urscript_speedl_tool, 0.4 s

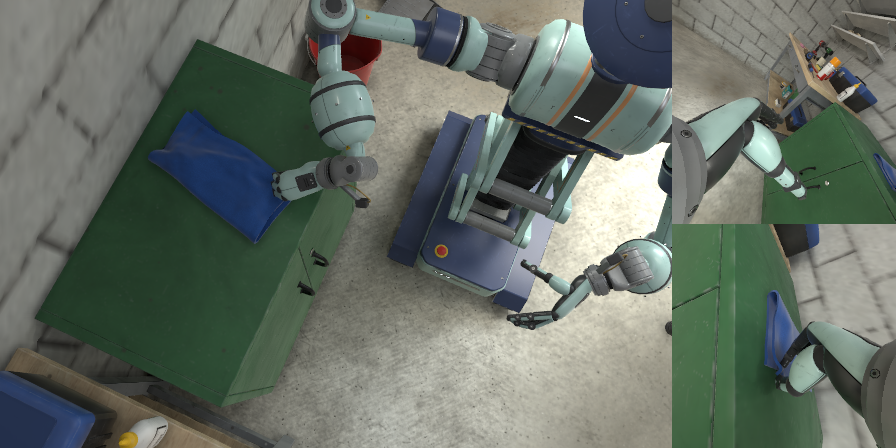R -122 1144 414, -40 81 44, -87 -17 -47, 4, tips 14 34 122, 16 62 124, 7 43 70, -10 40 62. L 381 1132 165, -88 36 32, 26 -19 95, 96, tips 15 12 123, 21 -106 124, 4 -106 125, -13 -107 122. Camera 2058, -1 96 27, 100 1 0

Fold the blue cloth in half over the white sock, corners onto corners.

speedl(in_tool([0.000, 0.006, 0.001, -0.06, -0.01, 0.04]), a=5) # right
rq_move(255) # right
set_thumb([0.001, 0.005, 0.001]) # right
set_index([0.000, -0.006, 0.000]) # right
set_middle([0.000, 0.000, -0.007]) # right
set_ring([0.000, 0.003, -0.006]) # right
speedl(in_tool([0.000, 0.000, 0.000, 0.00, 0.00, 0.00]), a=5) # left
rq_move(0) # left
set_thumb([0.000, 0.000, 0.000]) # left
set_index([0.000, 0.000, 0.000]) # left
set_middle([0.000, 0.000, 0.000]) # left
set_ring([0.000, 0.000, 0.000]) # left
